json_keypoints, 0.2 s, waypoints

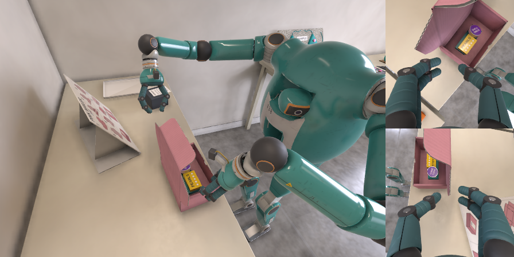R 593 -186 254, 10 55 -83, 99 4 14, 33, tips 0 -25 145, 12 24 147, -12 24 147. L 524 162 196, 26 -39 -88, -82 -57 1, 33, tips 0 25 145, 12 -25 146, -12 -24 147. Base. Camera 721 433 699, -32 -68 -66, -92 39 4
{"right": {"points": [580.9, -251.0, 353.4, 567.0, -186.6, 249.8, 619.0, -184.7, 257.3], "thumb": [0.0, -25.5, 145.2], "index": [11.5, 24.2, 146.7], "middle": [-11.5, 24.2, 146.6]}, "left": {"points": [492.3, 209.1, 301.9, 502.0, 147.3, 196.2, 545.2, 177.3, 195.7], "thumb": [0.0, 25.2, 145.3], "index": [11.5, -24.5, 146.2], "middle": [-11.5, -24.5, 146.6]}, "base": [0.0, 0.0, 0.000]}

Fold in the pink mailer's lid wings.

{"right": {"points": [599.6, -238.7, 337.4, 575.3, -180.3, 232.1, 627.7, -179.8, 233.3], "thumb": [0.0, -24.7, 145.1], "index": [11.5, 24.9, 146.6], "middle": [-11.5, 24.3, 146.5]}, "left": {"points": [517.8, 231.7, 326.7, 511.0, 168.2, 221.6, 561.8, 184.6, 222.0], "thumb": [0.0, 25.4, 144.9], "index": [11.5, -25.6, 146.1], "middle": [-11.5, -24.6, 146.5]}, "base": [0.0, 0.1, 0.000]}
